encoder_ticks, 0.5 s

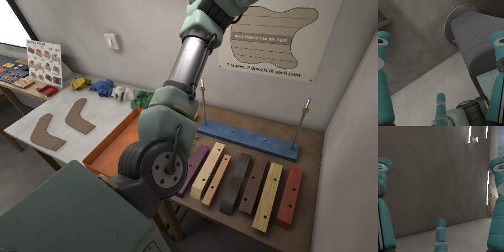R joints 147 62 -2 117 -115 117 79, 16 -304 875, 60 61 52, -38 78 -49, 142, tips 0 -82 147, 71 41 147, -71 41 147. L joints 129 40 -82 112 -100 136 -61, 340 176 532, 0 0 -100, 0 -100 0, 142, tips 0 82 147, 71 -41 147, -71 -41 147. Torso joints 475. Base. Camera -165 -105 787, 49 -52 -70, -80 -59 -11
3718,2748,2024,3374,739,3374,2950,142,0,-82,147,71,41,147,-71,41,147,3511,2506,1114,3320,909,3600,1352,142,0,82,147,71,-41,147,-71,-41,147,475,0,0,2048

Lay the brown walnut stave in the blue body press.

3711,2734,2055,3365,808,3385,2910,142,0,-82,147,71,41,147,-71,41,147,3511,2506,1114,3320,909,3600,1352,142,0,82,147,71,-41,147,-71,-41,147,475,0,0,2048
